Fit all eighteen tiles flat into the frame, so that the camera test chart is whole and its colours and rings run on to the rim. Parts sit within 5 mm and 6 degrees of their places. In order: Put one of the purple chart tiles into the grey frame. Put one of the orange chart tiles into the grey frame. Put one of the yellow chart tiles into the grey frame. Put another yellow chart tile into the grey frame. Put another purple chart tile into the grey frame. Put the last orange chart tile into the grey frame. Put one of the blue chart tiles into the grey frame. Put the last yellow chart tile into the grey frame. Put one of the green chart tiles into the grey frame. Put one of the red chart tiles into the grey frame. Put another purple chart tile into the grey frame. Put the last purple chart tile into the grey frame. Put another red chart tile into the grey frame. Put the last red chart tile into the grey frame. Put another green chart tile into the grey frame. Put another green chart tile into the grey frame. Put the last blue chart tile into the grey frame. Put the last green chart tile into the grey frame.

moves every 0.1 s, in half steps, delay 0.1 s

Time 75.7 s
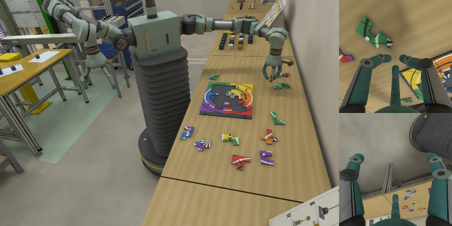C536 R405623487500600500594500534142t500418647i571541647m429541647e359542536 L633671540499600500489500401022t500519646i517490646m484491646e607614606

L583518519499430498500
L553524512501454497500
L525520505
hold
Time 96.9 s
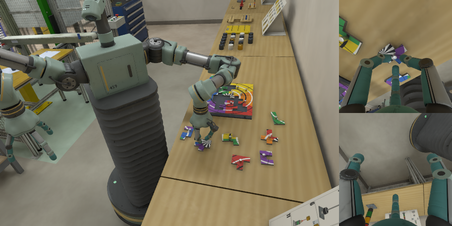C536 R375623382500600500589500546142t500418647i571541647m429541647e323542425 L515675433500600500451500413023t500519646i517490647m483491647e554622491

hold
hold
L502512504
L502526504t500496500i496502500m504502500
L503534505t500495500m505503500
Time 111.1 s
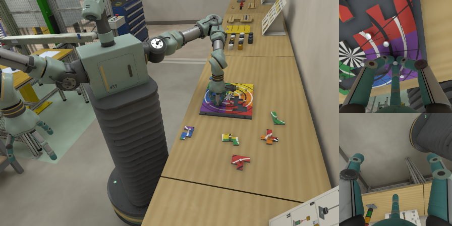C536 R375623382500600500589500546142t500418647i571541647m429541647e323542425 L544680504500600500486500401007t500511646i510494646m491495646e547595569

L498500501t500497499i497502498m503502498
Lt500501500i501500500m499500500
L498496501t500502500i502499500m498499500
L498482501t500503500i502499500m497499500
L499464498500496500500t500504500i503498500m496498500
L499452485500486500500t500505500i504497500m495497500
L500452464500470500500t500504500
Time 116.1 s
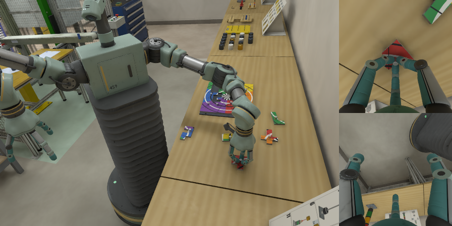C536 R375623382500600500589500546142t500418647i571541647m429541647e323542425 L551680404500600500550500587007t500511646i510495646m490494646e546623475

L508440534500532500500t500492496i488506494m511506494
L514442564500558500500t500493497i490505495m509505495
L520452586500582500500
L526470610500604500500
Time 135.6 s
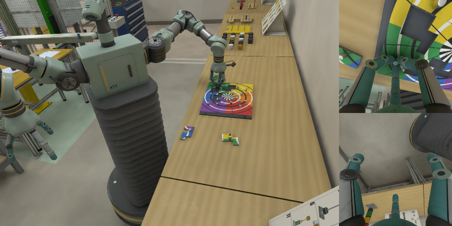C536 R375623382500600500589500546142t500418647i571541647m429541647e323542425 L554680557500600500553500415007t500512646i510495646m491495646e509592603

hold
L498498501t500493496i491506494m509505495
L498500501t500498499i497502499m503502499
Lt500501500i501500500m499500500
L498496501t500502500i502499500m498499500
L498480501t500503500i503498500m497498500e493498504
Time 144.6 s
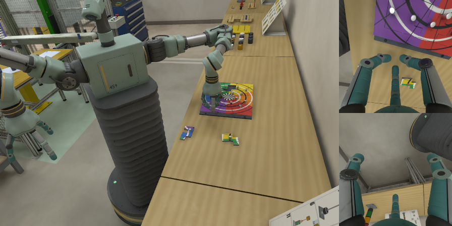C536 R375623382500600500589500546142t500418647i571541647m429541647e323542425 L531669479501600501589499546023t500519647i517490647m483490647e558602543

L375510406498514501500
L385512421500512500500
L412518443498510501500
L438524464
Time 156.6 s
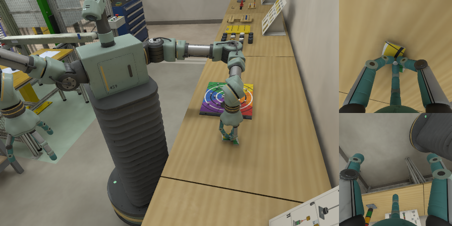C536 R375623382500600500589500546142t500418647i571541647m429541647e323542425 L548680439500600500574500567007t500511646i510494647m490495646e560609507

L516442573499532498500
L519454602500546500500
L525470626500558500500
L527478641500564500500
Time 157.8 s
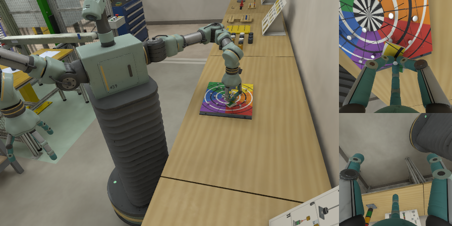C536 R375623382500600500589500546142t500418647i571541647m429541647e323542425 L561668501500600499596499473007t500511646i510494647m490495646e545605573

L529506649500570500500e417494599
L529508649500570500500e417488588
L526508643500568500500e422484577
L526508632502562499500
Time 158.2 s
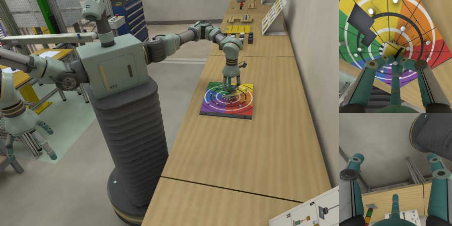C536 R375622382500600500589500546142t500418647i571541647m429541647e323542425 L566670526500600499578500437007t500511646i510494647m490495646e530604590

L520506608502550499500
L515506580502538499500
L509512549502524499500
L503520525502514499500
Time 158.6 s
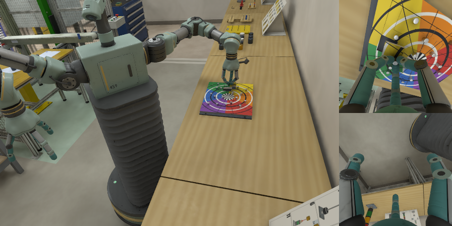C536 R375623382500600500589500546142t500418647i571541647m429541647e323542425 L569671543500600500559500419007t500511646i510494647m490495646e523601595

L501528511
L499530503
L498522501
hold
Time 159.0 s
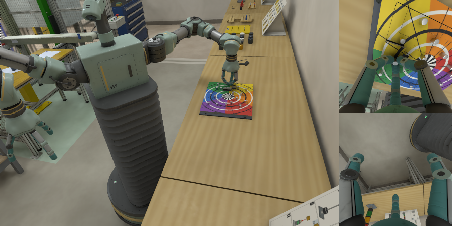C536 R375623382500600500589500546142t500418647i571541647m429541647e323542424 L570676546500600500554500416007t500511646i510494647m490495646e523601596

hold
hold
L496498502
L496502502
L496506502e499510503
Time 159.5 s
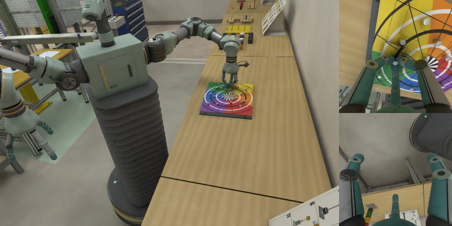C536 R375623382500600500589500546142t500418647i571541647m429541647e323542425 L570677546500600500554500416007t500511646i510494647m490495646e523602596

L498512501
L498512501i487509492
L500508500
L498504501
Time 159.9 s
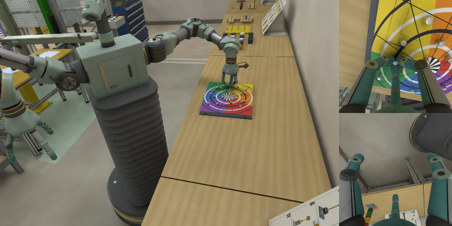C536 R375623382500600500589500546142t500418647i571541647m429541647e323542425 L570679546500600500554500416007t500511646i510495647m490495646e523603595

L498500501
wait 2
Lt500495497i493504496m507504496
L498500501t500499500i499500500m501500500
Lt500501500i501499500m499499500
L498496501t500503500i502499500m498499500
L499482503t500504500i503498500m497498500
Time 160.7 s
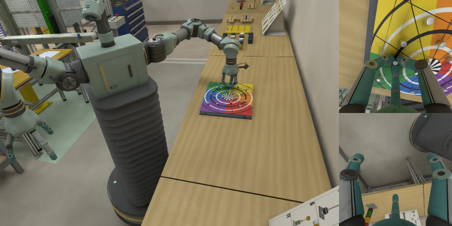C536 R375623382500600500589500546142t500418647i571541647m429541647e323542425 L570680546500600500554500416009t500512647i511494647m489494647e523604595

L499460503t500506500i506497500m494497500
L496432502i505497500m496497500
L496410500m497498500e488472508
L493396499i501499500
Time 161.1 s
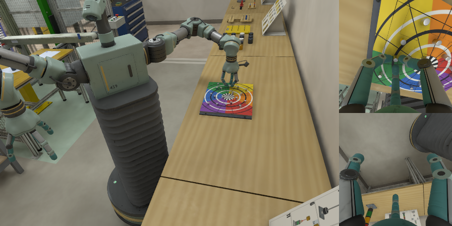C536 R375623382500600500589500546142t500418647i571541647m429541647e323542425 L570673546500600500554500416021t500519647i516491647m484491647e522600596

L490390498498500501500
L488392499
L486396498e490460503
L486408498e492468502
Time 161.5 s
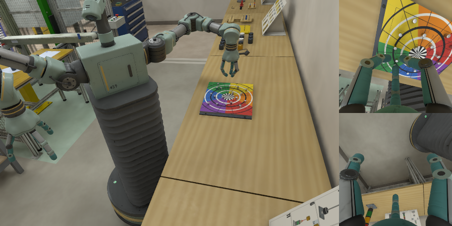C536 R375623382500600500589500546142t500418647i571541647m429541647e323542425 L569655546500600500554500416023t500519647i517490647m483491647e520593597

L486422498
L488450499
hold
hold
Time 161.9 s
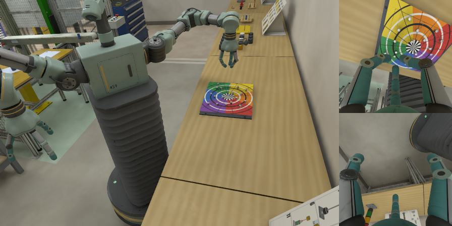C536 R375623382500600500589500546142t500418647i571541647m429541647e323542425 L567644545500600500554500416023t500519647i517490647m483490647e519589597

hold
hold
hold
hold
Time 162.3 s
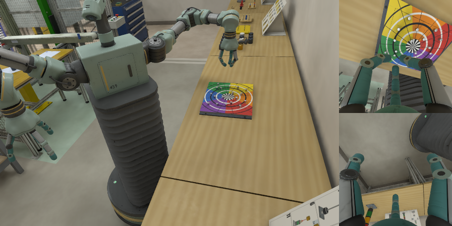C536 R375623382500600500589500546142t500418647i571541647m429541647e323542425 L567643545500600500554500416023t500519647i517490647m483490647e519589597

hold
hold
hold
hold
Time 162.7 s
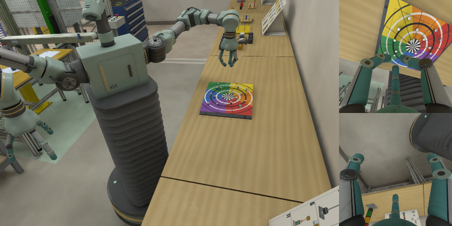C536 R375623382500600500589500546142t500418647i571541647m429541647e323542425 L567643545500600500554500416023t500519647i517490647m483490647e519589597

done
